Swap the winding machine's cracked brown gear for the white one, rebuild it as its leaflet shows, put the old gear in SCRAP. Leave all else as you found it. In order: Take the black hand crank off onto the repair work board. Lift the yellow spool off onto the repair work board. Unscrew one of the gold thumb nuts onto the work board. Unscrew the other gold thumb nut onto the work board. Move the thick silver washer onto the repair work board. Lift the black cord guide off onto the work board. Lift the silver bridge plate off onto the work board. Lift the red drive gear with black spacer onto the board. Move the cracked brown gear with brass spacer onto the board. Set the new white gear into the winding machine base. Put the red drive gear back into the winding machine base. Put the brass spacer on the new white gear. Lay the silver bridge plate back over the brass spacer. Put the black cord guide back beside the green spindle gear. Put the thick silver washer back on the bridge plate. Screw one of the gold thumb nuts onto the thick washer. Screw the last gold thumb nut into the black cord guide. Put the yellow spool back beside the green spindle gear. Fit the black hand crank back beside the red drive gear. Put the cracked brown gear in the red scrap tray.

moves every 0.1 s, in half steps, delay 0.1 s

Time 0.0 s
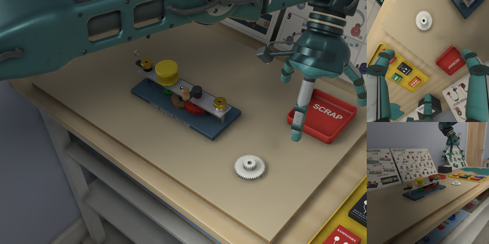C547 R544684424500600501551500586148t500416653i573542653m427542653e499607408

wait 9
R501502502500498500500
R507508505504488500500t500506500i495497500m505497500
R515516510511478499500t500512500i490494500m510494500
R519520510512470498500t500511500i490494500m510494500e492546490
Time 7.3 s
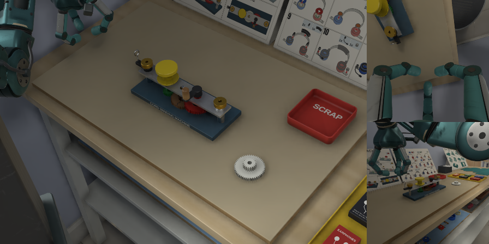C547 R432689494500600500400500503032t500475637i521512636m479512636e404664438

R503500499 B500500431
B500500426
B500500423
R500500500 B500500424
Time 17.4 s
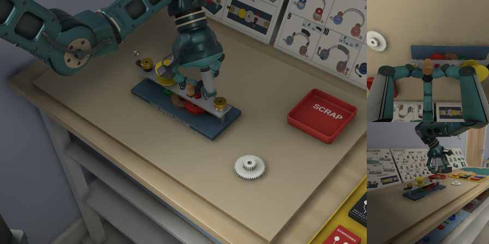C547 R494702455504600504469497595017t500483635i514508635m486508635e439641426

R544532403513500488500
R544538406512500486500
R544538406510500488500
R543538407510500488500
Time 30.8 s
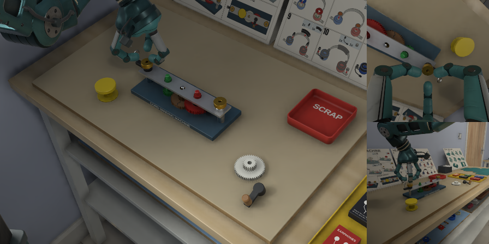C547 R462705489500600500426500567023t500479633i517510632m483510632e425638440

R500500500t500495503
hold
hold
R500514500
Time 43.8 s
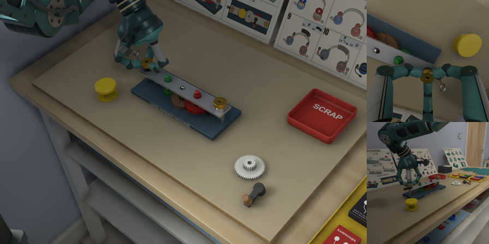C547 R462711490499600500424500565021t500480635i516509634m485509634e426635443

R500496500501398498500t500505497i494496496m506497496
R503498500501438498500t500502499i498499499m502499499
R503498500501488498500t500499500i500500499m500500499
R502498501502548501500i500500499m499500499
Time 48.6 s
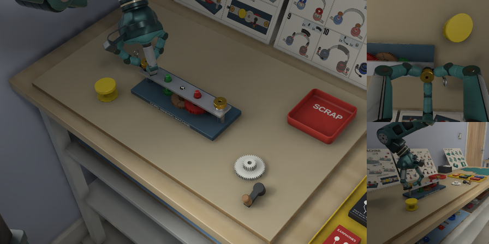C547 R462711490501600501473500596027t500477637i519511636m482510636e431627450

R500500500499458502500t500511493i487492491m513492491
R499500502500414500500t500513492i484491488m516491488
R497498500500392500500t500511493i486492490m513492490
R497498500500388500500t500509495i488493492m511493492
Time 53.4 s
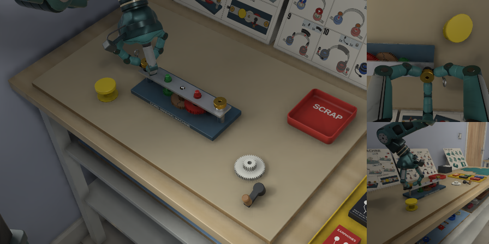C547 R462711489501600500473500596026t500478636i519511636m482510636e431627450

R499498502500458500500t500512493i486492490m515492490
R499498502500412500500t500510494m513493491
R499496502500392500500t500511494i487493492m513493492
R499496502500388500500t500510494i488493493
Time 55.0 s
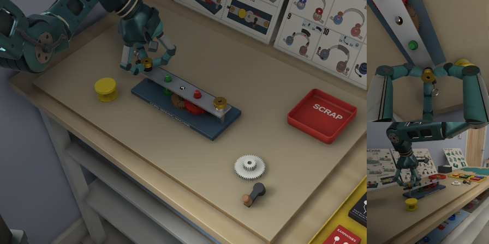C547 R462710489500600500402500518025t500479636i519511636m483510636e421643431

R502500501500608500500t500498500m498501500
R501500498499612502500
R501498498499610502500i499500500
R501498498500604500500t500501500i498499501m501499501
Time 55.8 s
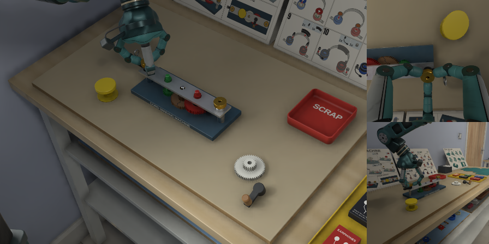C547 R462710489500600500473500596023t500480636i517510635m483510635e433625452

R497498500500392500500t500508496i490494494m510494494
R498498499500388500500t500510494i488493492m512493492
R501498498501386498500t500510494i488493491
R501500498501394498500t500507496i491494494m509495494
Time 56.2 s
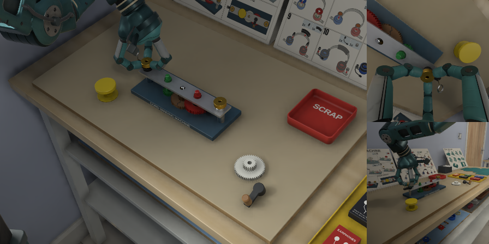C547 R462710490499600500414499550022t500480635i517510635m484509635e425637440

R501498498500434497500t500502499i496498498m503498498
R503498500500482497500t500499500i501500500m499500500
R502500501501542498500t500498500m499501500
R502500501503586500500t500498500i502501500m498501500
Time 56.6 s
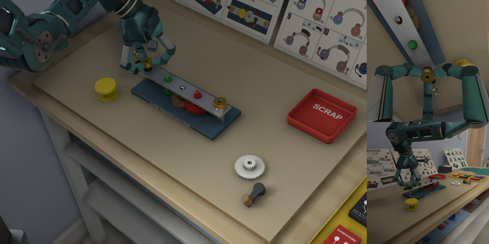C547 R462710489500600499401500517024t500478636i517510635m483510636e421643431

R502500501502608501500
R502500501500612500500
R502498501500612500500
R501498498499606502500t500503501i499499501m501500501
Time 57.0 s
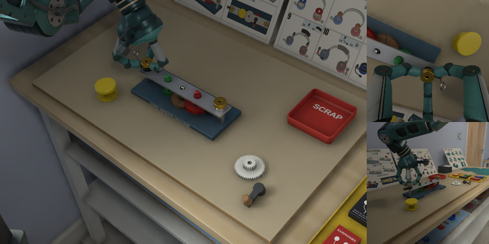C547 R462710490501600501441500581027t500477636i519511635m482510636e426635443

R500498497499568502500t500504499i497498499m503498499
R500498497499518502500t500509495i490494494m510494494
R499498502500458500500t500513491i484491488m515491488
R499498502500412500500t500509495i489494493m510494493
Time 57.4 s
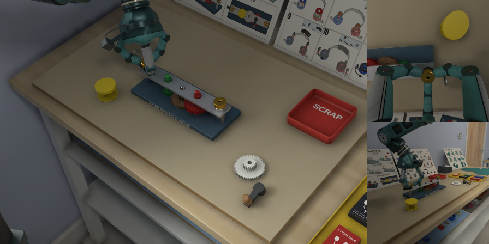C547 R462710489500600500473500596022t500480636i517510635m484509635e433625452

R497498500500392500500t500506497i492495495m507496496
R497496500500386500500
R497498500501386498500i493496496m506496496
R500498500500394497500t500504498i495497497m505497497
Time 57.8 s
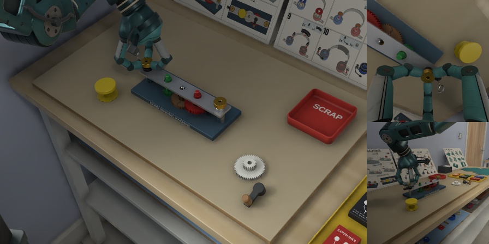C547 R462710489499600500414499551022t500480636i517510635m485509635e425637440

R500498500500432497500t500501499i498499499m502499499
R500498500501480498500t500499500i500500499m499500500
R500498500501540498500t500499500i501500500
R500500500500586500500t500498499i501501499m499501499
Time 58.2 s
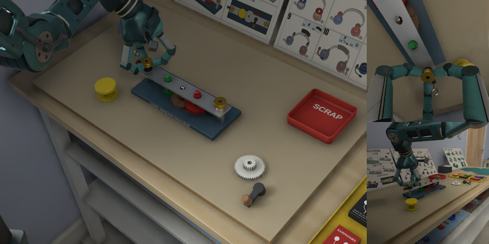C547 R462710489500600500402500518024t500478636i518510636m483510636e421643431

R500500503500608500500m499501499
R502500501500612500500i501501500
R501498498500612500500
R501498498500604500500t500501501i499499502m500500502
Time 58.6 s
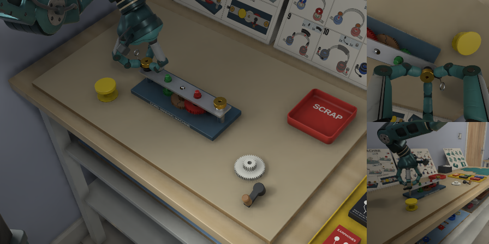C547 R462711490500600500441500581028t500477636i519511635m482510635e427634444

R501496498500566500500t500502500i499499500m501499500
R501498498500518500500t500507497i493496496m507496496
R498500499499458502500t500512493i486492490m514492490
R499500502499412502500t500514492i483490488m516491488
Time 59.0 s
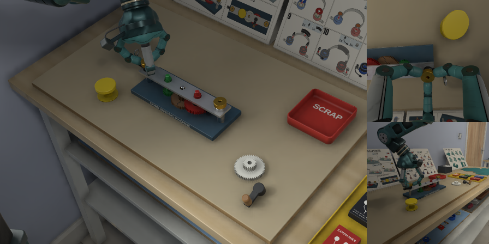C547 R462710490500600500473500596023t500480635i517510635m484509635e433625451

R497498500500392500500t500512493i485491489m515492489
R498498499501388498500t500510495i487493491m513493492
R498498499498388499500t500509495i489494492m511494493
R500498500498394499500t500506497i492496495m508495495
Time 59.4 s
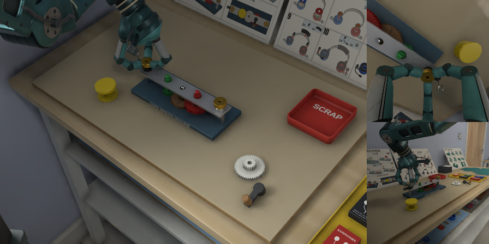C547 R462710490500600500414499551021t500480635i516509635m484509635e425638440

R501498498500432497500t500502498i497498498m503498498
R501498498501482498500t500499500i500500499m499500500
R502500501500542500500i501500500
R502500501502586501500t500498499i501501499m499501499
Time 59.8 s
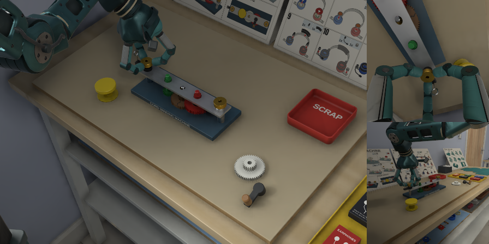C547 R462710489500600500402500518024t500479636i518510636m483510635e421643431

R502500501500608500500
R500500500500612500500
R500498500500612500500
R501498498500604500500t500500501i502501501m500500502
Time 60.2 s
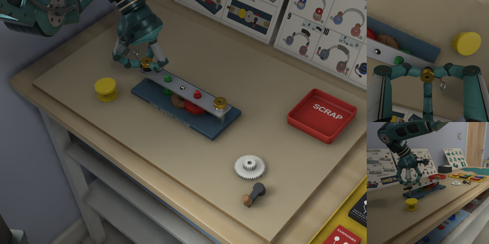C547 R462710490501600501441500581026t500477635i519511635m483510634e426635443

R501498498499566502500t500505499i495497498m504498498
R501498498499518502500t500510496i488493493m511493493
R500500500499458502500t500512494i486492490m514492490
R499498502500414500500t500508496i490494494m510494494
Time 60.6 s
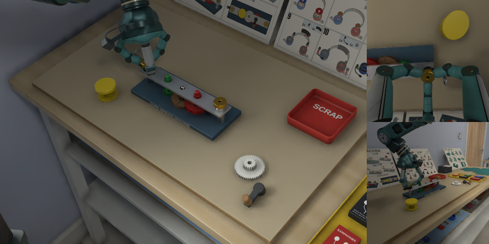C547 R462710489500600500472500596022t500480635i517510634m484509634e433625452

R497498500500392500500
R497498500500388500500i489494493m510494493
R498500499500386500500t500508495
R500500500500394497500t500507496m509495494
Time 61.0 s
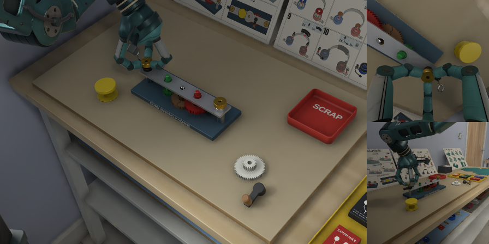C547 R462710490499600500414499550022t500480635i517510635m484509635e425637440

R500498500500432497500t500505496i492495494m507496495
R500498500501474498500t500505497i493496495m506496496
Rt500504497i494497496m506497496
Rt500503498i495498497m504498498
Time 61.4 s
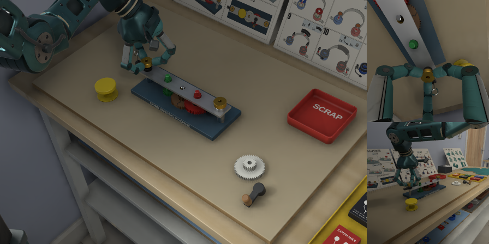C547 R462710489500600500401500512022t500480635i517510635m484509635e421643431

Rt500501499i497499499m502499499
Rt500501500i499499500m501500500
R500500500500508500500t500500499i500500499m500500499
R500500500500546500500t500499500i501500500m499500500
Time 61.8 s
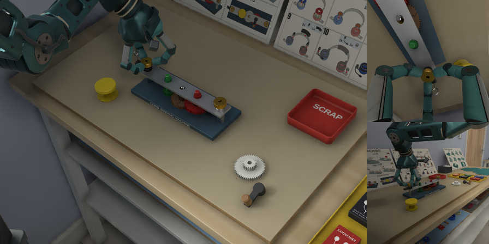C547 R462710489500600500401500513024t500479636i518510636m484509635e421644431

R500500500500586500500t500498500i501501500m499501500
R500500500500608500500t500499500m499501500
R502500501500612500500
R502500501500612500500m499501500
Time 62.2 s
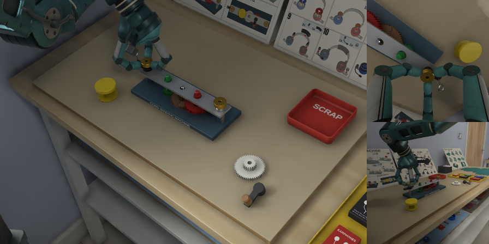C547 R462710490500600501426500567027t500477636i519511636m482510635e424638440

R501498498499604502500t500503501i499499501m501500501
R500496497499566502500t500504499i497498499m503498499
R501496498500518500500t500509496i490494494m510494494
R500500500500458500500t500512492i484491488m515491489
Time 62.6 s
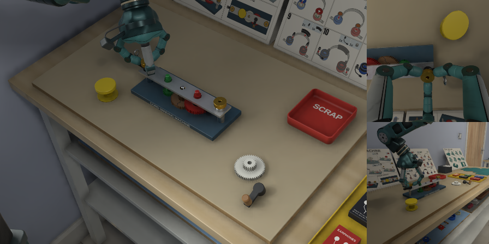C547 R462710489500600500477500597024t500479636i518510636m483510635e433625452

R499500502500414500500t500508495i489493492m510494493
R499498502500392500500t500505497i492496495m507496496
R500498500498388499500
R500500500498388499500i493496496
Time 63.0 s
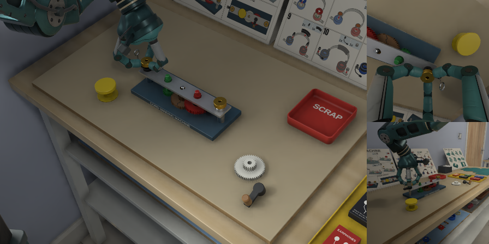C547 R462710490500600500426499567022t500480636i517510635m484509635e427635443

R500500500498394499500t500504497i495497497m505497497
R500500500500434500500t500501499i498499499m502499499
R500500500501484498500t500499500i500500499m499500500
R500500500500542500500t500499500i501500500m499501500
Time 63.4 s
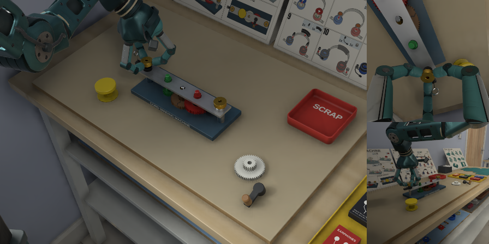C547 R462710489500600500401500513023t500479636i518510635m484509635e421643431

R500502500500586500500t500498500i501501500m498501500
R502500501500608500500
R502500501500612500500
R500498500500612500500m499501500
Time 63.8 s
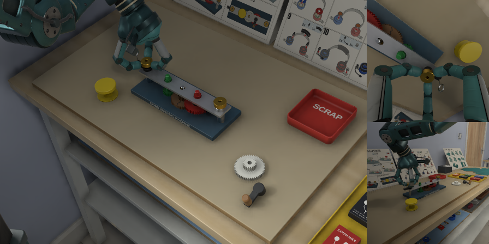C547 R462710490500600500426500567027t500477636i519511635m482510635e424638440

R500498497500604500500t500503500i499499501m501500501
R501498496499566502500i498499500m502499500
R501498498499520502500t500507497i493496496m508496496
R500498500500470500500t500510494i487493491m513492491
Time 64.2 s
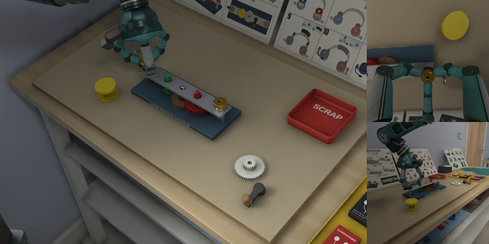C547 R462710489500600500477500597025t500479636i518510636m482510636e433625452

R499498502500436500500t500508495i490494493m510494493
R500498500500420500500t500506496i493496495m507496495
R500498500500418500500
R502498501500416500500
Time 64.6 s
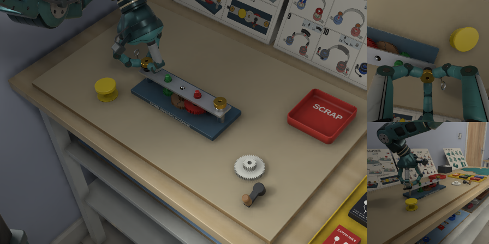C547 R462710489500600500437500578022t500480635i516509635m484509635e428632446

R499498502500422500500t500505497
R497498500500450497500t500504498i494496496m506497496
R498498499501480498500t500503498m505497497
Ri495497497m504498498
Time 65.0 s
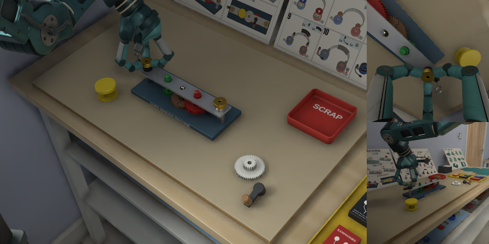C547 R462710490501600499410501544022t500480635i517510635m484509635e423640437

R501498498500498500500
Ri496497497
hold
Rt500506497i494496496m505497497
R501494498t500510494i489493491m511494492
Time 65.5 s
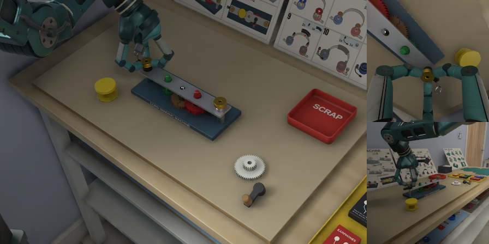C547 R462710490501600500410501543022t500479635i517510635m484509635e423640436

R501490498t500513492i485491488m514492489
hold
Rt500514492i484490488m516491489
Rt500513493i485491489m515491490
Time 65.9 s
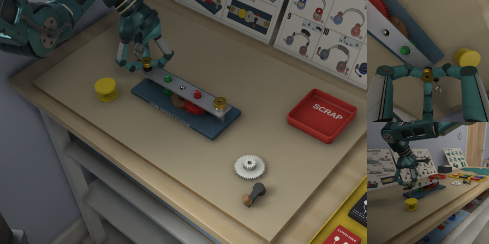C547 R462710490500600500410501543021t500480635i516509634m484509635e423640436

Rt500511494i489493493m512492492
Rt500509495i492495495m509494494
Rt500508496i493495496m508495495
Ri493495496m507495495
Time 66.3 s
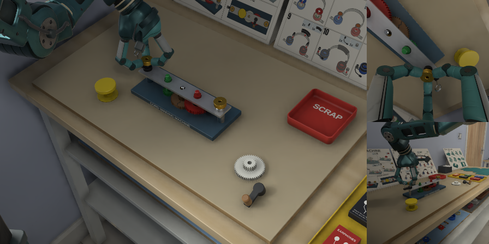C547 R462709489501600500410501543021t500480636i516509635m485509635e423640436

Rt500509495i492494495m508494494
R500498500t500510494i491493494m510494493
R500478500i492494495m509494494
R497456497500502500500t500508495i494495496m507495495
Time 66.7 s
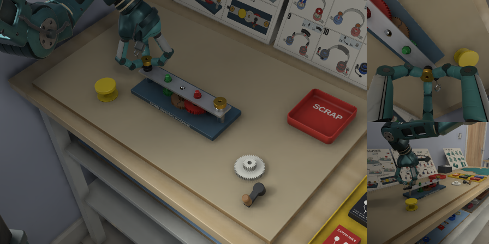C547 R462708489500600500410500543021t500480636i516509635m485509635e423640436

R486440483500506500500t500508496i494495497m506495496
R474440462500510500500i494495496m507495495
R461466441500514500500t500509495i493494495m508494495
R452500424499518502500t500510494i492494494m509494494
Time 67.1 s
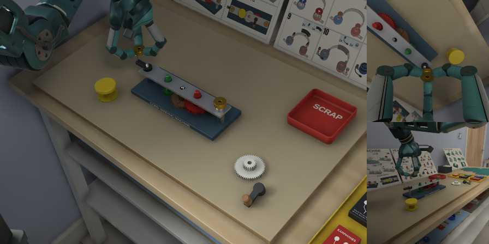C547 R459697484501600500412501547021t500480636i516509635m485509636e421643432

R449536422499520502500i491493494m509494494
R453558428500522500500t500509494i492494494
R463578445500520500500t500508495i494495496m507495495
R474590462499516502500t500506496i496496497m505496496
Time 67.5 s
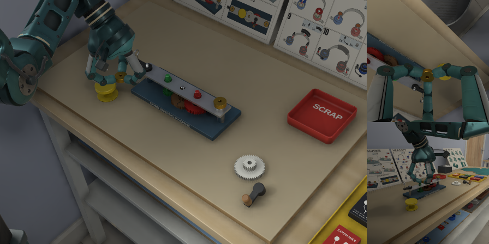C547 R449705469501600500420500560021t500480636i516509635m485509636e414649418

R485588477499512502500t500507496i495495497m506495496
R492578488499510502500t500508495i493494496m507494495
R498556496500506500500t500510494i492493494m509493493
R500534500i491493494m509493493
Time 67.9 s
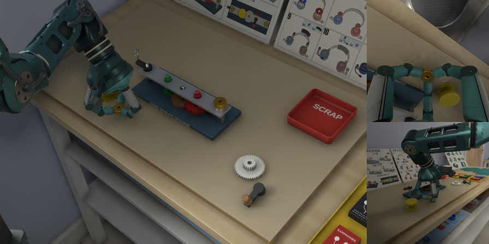C547 R446722465500600499425500567021t500480636i516509636m484509636e413650415

R500516500i491493494m509493493
Rt500507496i495495497m505495496
Ri495495497m505495497
Ri495495496m506495496
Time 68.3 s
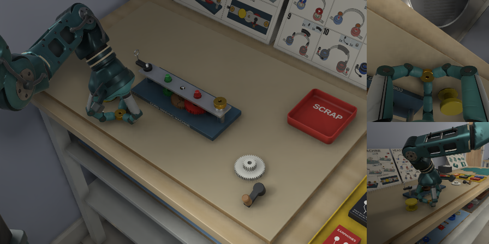C547 R446725464500600500426500567021t500480636i516509636m484509636e413650416

Rt500506497i496496497m504496497
Rt500502499i498498499m502499499
Rt500499500i500500501m499500500
Rt500499500i501501500m499501500
Rt500498500i502501500m498501500
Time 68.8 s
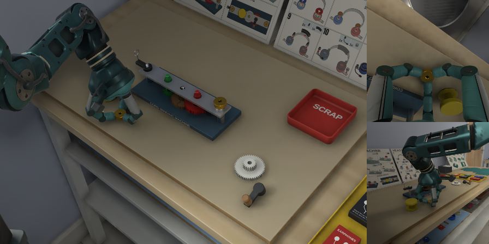C547 R446725464500600500426500567023t500479636i517510636m484509636e413650416

Rt500498500m498501500
Rt500496500i504502500m495503500
hold
Ri503502500
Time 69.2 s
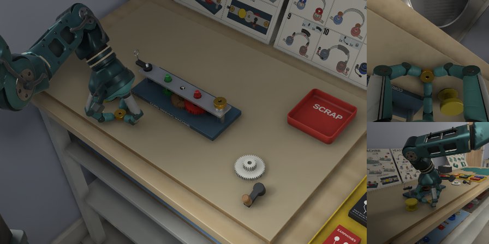C547 R446726464500600500426500567031t500475636i520512636m480512636e413650416

hold
R500496500m499500501
R502476501
R508456499
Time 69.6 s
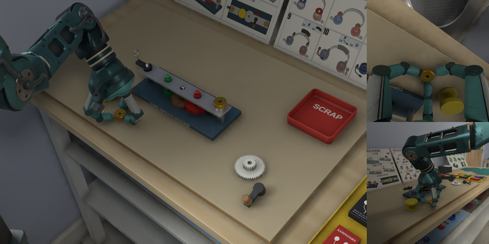C547 R446725465500600500426500567035t500474636i522513636m478513636e413650416

R536444492500494500500
R567444484500488500500i501500500
R594454480500484500500
R605464479500482500500
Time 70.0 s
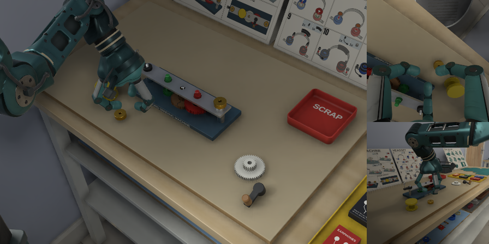C547 R455713463500600500422500562036t500474636i522513636m478513637e414651413

R610470479500480500500
R610474479498480499500
R610474479498480499500
R609474478498482499500
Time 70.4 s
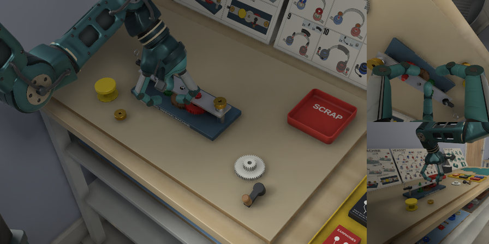C547 R478707458499600500414500551036t500474636i523513636m478513637e422649414

R603478478501482498500
R591486480501484498500
R566498488500488497500
R539506494500494497500
